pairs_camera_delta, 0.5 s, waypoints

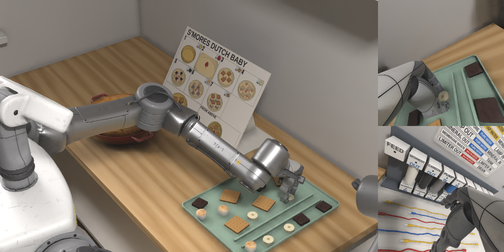R 449 272 1223, 1 82 57, 97 -15 19, 104, tips 9 -10 133, 25 112 135, 7 113 135, -11 113 131. L 288 198 1715, 2 82 57, -56 48 -68, 12, tips 15 -31 134, 16 -71 135, 7 -47 78, -11 -43 69. Base. Camera 1163, -1 -82 -57

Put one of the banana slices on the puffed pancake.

R: position x=+0 y=+0 z=+0 | L: position x=+0 y=-8 z=-5 grip=-12 thumb thumb_x=+0 thumb_y=-8 thumb_z=-1 index index_x=+1 index_y=+7 index_z=-1 middle middle_x=+0 middle_y=+0 middle_z=-6 ring ring_x=+0 ring_y=+0 ring_z=-6 | base forward=+0 left=+0 turn_left=+0.0
